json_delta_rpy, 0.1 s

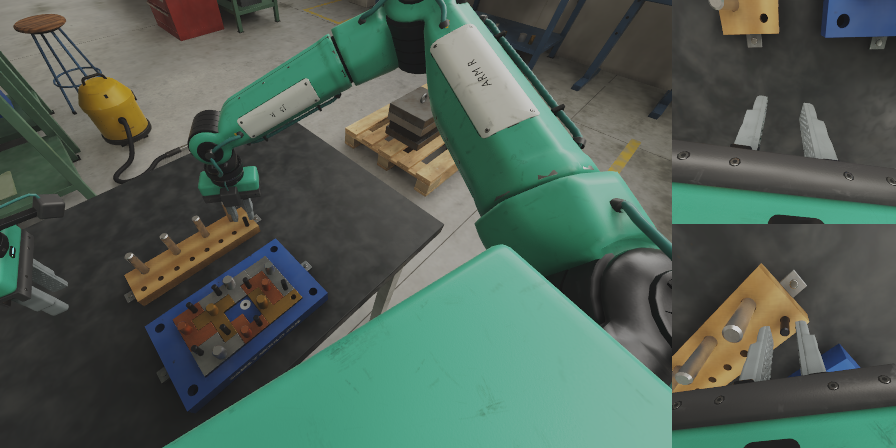R 587 -62 63, 0 1 -100, -34 -94 -1, 24. L 492 246 155, 0 0 -100, -100 -1 0, 34. Base. Camera 119 -36 571, 52 -31 -79, -50 -86 0

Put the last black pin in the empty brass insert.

{"right": {"position": {"x": 0.5, "y": 0.0, "z": -3.9}, "rotation": {"roll": -0.1, "pitch": 0.0, "yaw": 0.0}, "grip": 0.18}, "left": {"position": {"x": 15.7, "y": -14.0, "z": -5.0}, "grip": 0.29}}
